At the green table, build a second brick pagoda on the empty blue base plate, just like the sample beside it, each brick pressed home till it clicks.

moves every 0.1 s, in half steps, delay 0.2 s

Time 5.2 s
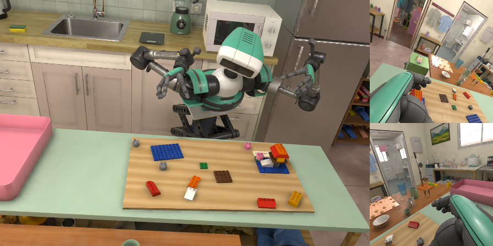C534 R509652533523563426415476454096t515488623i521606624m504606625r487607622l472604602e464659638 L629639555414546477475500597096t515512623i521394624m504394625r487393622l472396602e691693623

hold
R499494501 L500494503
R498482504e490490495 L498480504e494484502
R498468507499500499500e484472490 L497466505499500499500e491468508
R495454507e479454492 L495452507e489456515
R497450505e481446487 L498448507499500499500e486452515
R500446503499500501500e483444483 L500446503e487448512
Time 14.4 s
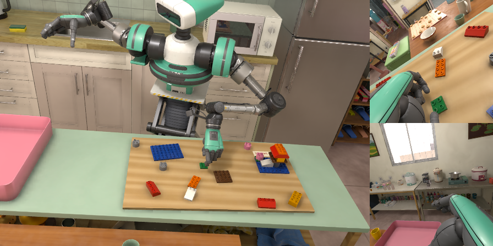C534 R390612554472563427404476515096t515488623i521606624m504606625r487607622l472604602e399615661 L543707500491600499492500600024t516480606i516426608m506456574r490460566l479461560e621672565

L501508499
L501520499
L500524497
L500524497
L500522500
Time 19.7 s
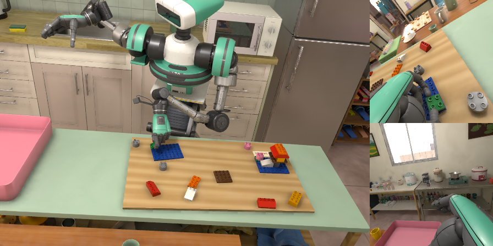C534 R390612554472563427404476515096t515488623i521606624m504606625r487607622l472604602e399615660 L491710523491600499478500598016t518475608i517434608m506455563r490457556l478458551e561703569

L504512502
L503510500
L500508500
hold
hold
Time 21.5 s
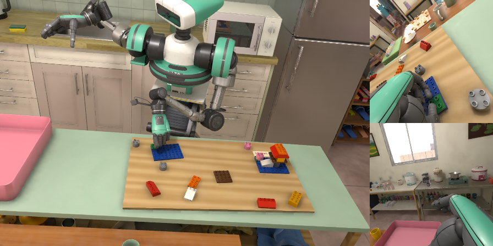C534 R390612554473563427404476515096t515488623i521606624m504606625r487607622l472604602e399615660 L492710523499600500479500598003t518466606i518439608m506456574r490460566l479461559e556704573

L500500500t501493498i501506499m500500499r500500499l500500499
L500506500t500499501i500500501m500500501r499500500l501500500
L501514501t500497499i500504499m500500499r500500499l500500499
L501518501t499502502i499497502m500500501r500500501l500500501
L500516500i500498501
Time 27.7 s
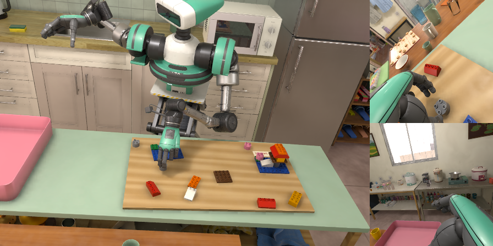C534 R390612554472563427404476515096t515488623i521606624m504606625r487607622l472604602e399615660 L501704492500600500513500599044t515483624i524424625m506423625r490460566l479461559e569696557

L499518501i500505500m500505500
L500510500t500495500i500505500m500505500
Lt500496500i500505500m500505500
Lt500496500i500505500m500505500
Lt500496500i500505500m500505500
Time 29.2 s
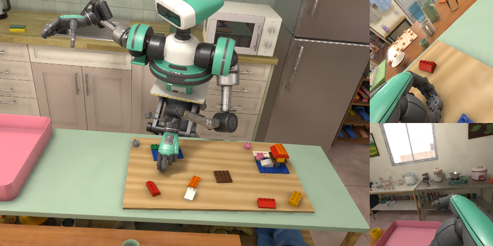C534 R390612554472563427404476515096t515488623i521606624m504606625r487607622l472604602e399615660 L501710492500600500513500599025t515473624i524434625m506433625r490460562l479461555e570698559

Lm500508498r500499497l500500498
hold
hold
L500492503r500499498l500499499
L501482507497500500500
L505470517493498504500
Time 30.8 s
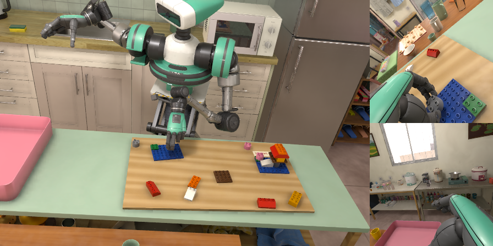C534 R390612554473563427404476515096t515488623i521606624m504606625r487607622l472604602e399615660 L507702517498600498501502600025t515473624i524434625m506433625r490458556l478459551e574703570

hold
hold
L499504501
L499508501500502500500
L500508503
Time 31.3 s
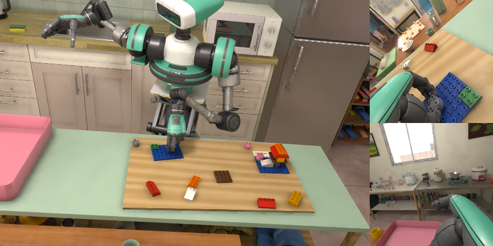C534 R390612554472563427404476515096t515488623i521606624m504606625r487607622l472604602e399615661 L508705519500600500501500600025t515473624i524434625m506433625r490458556l478459551e575703571

L501506501
L500506500
L500506500
L500504500
hold
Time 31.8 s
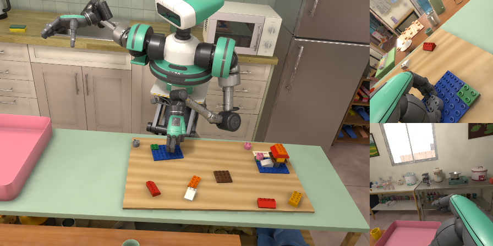C534 R390612554472563427404476515096t515488623i521606624m504606625r487607622l472604602e399615661 L508707519500600500502500600025t515473624i524434625m506433625r490458556l478459551e576704572

hold
L500508500t502477493i498512497m500511496r500499500
L500514500t503472490i498515495m500514494
L500518500t503471489i498515495m500514494
L500522500
L500524500
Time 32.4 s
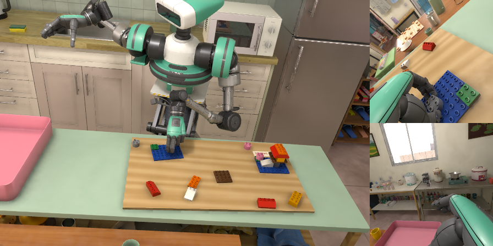C534 R390612554472563427404476515096t515488623i521606624m504606625r487607622l472604602e399615661 L508708519500600499502501600024t515473624i524435625m506434625r490457556l478459551e577704573

L500526500
L500526500
hold
L500514500
L500502500t502477493i498510497m499510497
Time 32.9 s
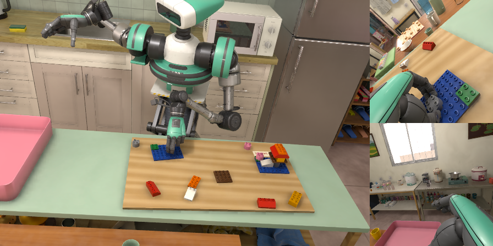C534 R391612554472563427404476515096t515488623i521606624m504606625r487607622l472604602e399615661 L508709519499600499501501600023t515473624i524435625m507434624r490457556l478459551e577704573

L500498500t501492498i499504499m500504499
L500498500t500501500i500499500m500499500
Li500499500
Lt500501500i500498500m500498500
Lt500501500i500498500m500498500
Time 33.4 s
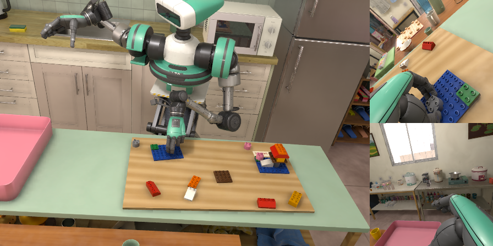C534 R390612554472563427404476515096t515488623i521606624m504606625r487607622l472604602e399615660 L508708519500600500502500600028t515476624i524433625m506433625r490457556l478459551e576704573

Lt500505500i500494500m500494500r500501501l500501501
Lt500508500i500492500m500493500r500500503l501503503
Lt500506500m500494500r500501504l501502505
Lt500503500r500502507
L500494500
L500484500r500501504l500500502
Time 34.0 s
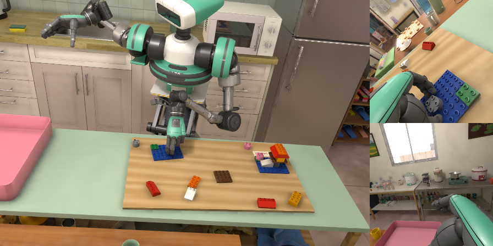C534 R390612554472563427404476515096t515488623i521606624m504606625r487607622l472604602e399615661 L508708519500600500502500600043t515483624i524425625m506425625r490458560l479461555e576704573

L503472492499494501500r500500502
L508460479496488504500r500500502l500500502
L513456467493480507500t501497500i500501500l501500502
L518460454488472508500t501493500i499503500m500503500r500500499l501500501
L519470446487468509500t500498500i499500500m500501500r500500501l500500501
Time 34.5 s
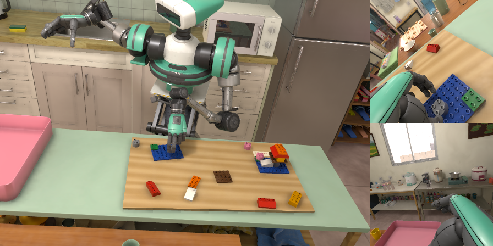C534 R390612554472563427404476515096t515488623i521606624m504606625r487607622l472604602e399615661 L509703517499600498497502600044t515483624i524424625m506424625r490460565l478461557e574703570

L520482445485466510500t500501500i500499500l500500501e495494486
L522488446484466512500r500500501e499496490
L522492446485466513500m500499500e499498496
L522496446485468513500e495498497
L520498445485468513500e490498495
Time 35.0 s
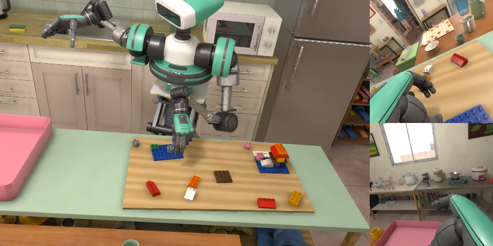C534 R390612554472563427404476515096t515488623i521606624m504606625r487607622l472604602e399615661 L514695501491598483465513593041t515481624i524425625m506425625r490460567l479461559e571701566

L521500442489466512500e482496489
L522502438497464508500e473488478
L522506438504462504500
L521506436508464503500
L519506437513466502500
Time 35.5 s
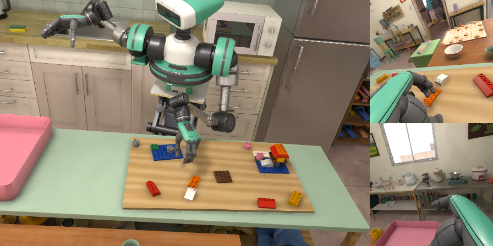C534 R390612554472563427404476515096t515488623i521606624m504606625r487607622l472604602e399615661 L520695485489595472436514576042t515481624i524425625m507425625r490460567l479461559e565699561

L521508439517466501500
L519510440520468498500
L518512444521468497500
L516512449520472496500
L514514456520476496500e475440453
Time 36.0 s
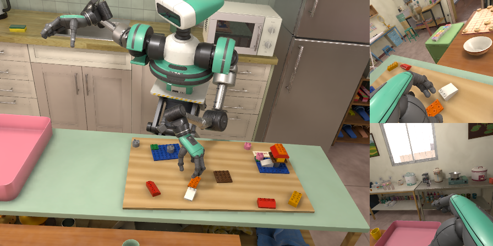C534 R390612554472563427404476515096t515488623i521606624m504606625r487607622l472604602e399615661 L525698470494598483417505555042t515481624i524425625m507425625r490460567l479461559e555691552

L512514465516480497500e486446459
L509514476510486496500e493460471
L505510488506494498500e497476484
L503504495503498500500
hold
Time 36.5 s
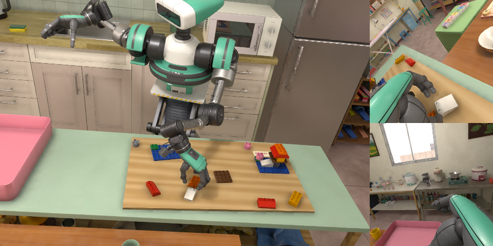C534 R390612554472563427404476515096t515488623i521606624m504606625r487607622l472604602e399615660 L529702460500600499407500537042t515481624i524425625m507425625r490460567l479461559e549676540

hold
hold
L500514500
L499528501
L500532503
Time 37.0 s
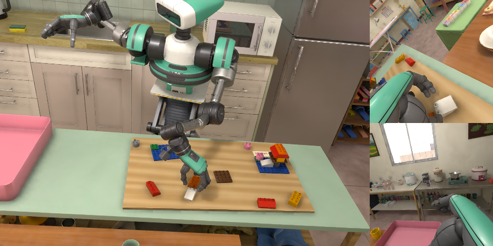C534 R390612554472563427404476515096t515488623i521606624m504606625r487607622l472604602e399615661 L529702459500600500407500536042t515481624i524425625m507425625r490460567l479461559e549675539

L501528501t500498500i500502500m500502500
L500520500t500496500i500504500m500504500
L500512500i500504500
L500504500t500496500i500504500m500504500
Lt500497500i500504500m500504500
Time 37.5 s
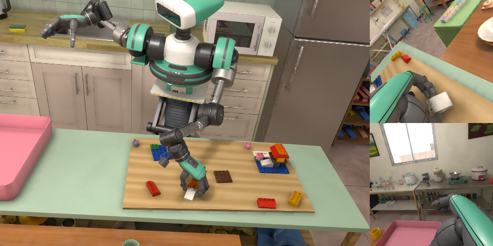C534 R390612554472563427404476515096t515488623i521606624m504606625r487607622l472604602e399615661 L529710459500600500407500536035t515478624i524428625m506428625r490460567l479461559e549677541

L500500500t500497500i500504500m500504500
Lt500497500i500504500m500504500
Lt500502500i500502500m500499500
Lt500491498i499504499m500504499r500500498l500500499
Lt502480495i499508498m499509497r500500497l501500497
Lt503472491i498512496m499513495r500500497
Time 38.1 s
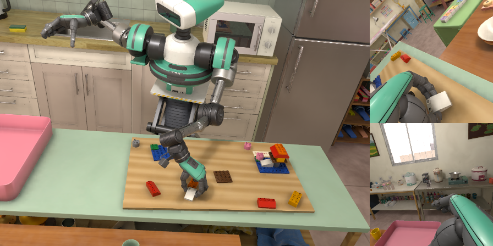C534 R390612554472563427404476515096t515488623i521606624m504606625r487607622l472604602e399615661 L529710459500600500407500536030t515477624i524432625m507432625r490460567l479461559e549677541

L501498501r500500497l501499497
L498490504497502500500t502473491i498514496m500514495r500500497
L495480510493506501500t502474491r500500497l501499498
L490474522489510502500r500500497l500500498
L485474535484514503500m499513495l500500498
